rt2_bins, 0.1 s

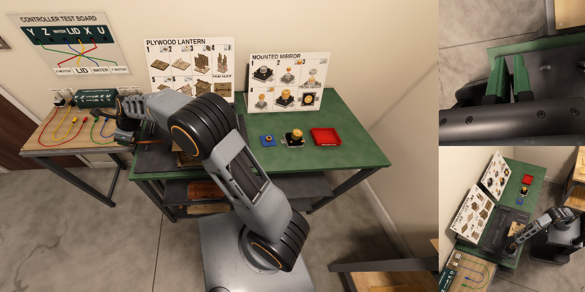R 487 431 163, 7 49 -87, 99 -14 0, 9. Camera 12 152 679, 59 -12 -80, -20 -98 0

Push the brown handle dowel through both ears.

0 129 120 133 128 128 128 254
